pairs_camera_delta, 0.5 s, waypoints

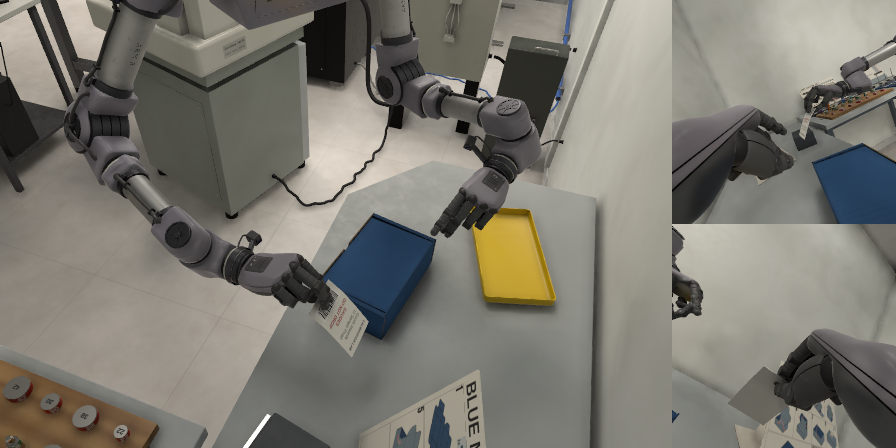R -21 125 845, 75 64 15, 50 -40 -77, 0, tips 14 41 123, 21 51 125, 5 51 125, -12 43 55, -28 40 51. L 208 7 969, -51 79 33, 36 -15 92, 13, tips 17 -47 123, 25 -101 126, 5 -49 125, -11 -41 60, -27 -38 55. Base. Camera 1695, 1 -70 -71

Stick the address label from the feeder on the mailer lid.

R: position x=+60 y=-63 z=+77 rotation rx=-4.8 ry=+1.7 rz=-2.7 thumb thumb_x=+4 thumb_y=+23 thumb_z=-10 index index_x=-1 index_y=-17 index_z=-8 middle middle_x=+0 middle_y=-9 middle_z=-5 ring ring_x=+0 ring_y=+0 ring_z=+0 little little_x=+0 little_y=+0 little_z=+0 | L: position x=-19 y=+14 z=+34 rotation rx=-3.9 ry=-3.4 rz=-0.8 grip=+1 thumb thumb_x=-1 thumb_y=+0 thumb_z=+1 index index_x=+0 index_y=+0 index_z=+0 middle middle_x=+0 middle_y=+1 middle_z=+0 ring ring_x=+0 ring_y=+0 ring_z=+0 little little_x=+0 little_y=+0 little_z=+0 | base forward=+0 left=+0 turn_left=+0.0
